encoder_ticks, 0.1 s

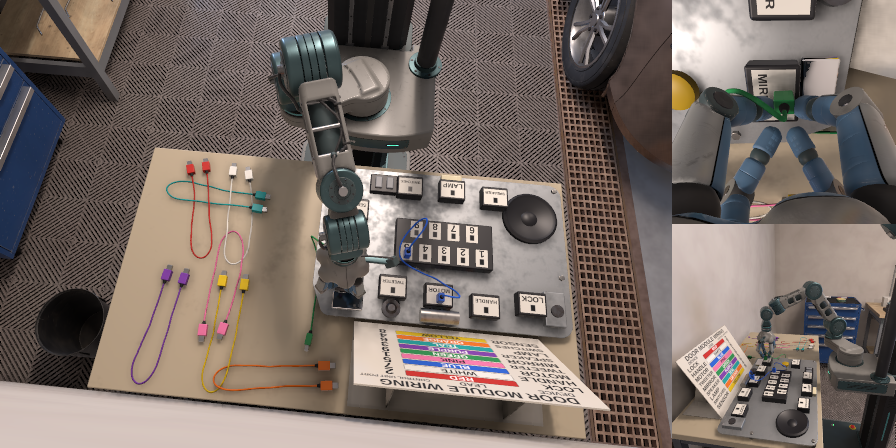R joints 58 -78 29 93 2 57 63, 551 -3 74, 3 -1 -100, 71 -70 3, 22, tips 0 -24 158, 25 0 158, 0 17 155, -17 0 155. Torso joints 593. Base. Camera 830 6 1074, -38 -3 -93, -11 99 1
2712,1157,2377,3107,2071,2692,2766,22,0,-24,158,25,0,158,0,17,155,-17,0,155,593,0,0,2048

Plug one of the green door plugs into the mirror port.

2711,1157,2376,3105,2069,2693,2767,41,0,-31,157,30,0,157,0,29,158,-29,0,158,593,0,0,2048
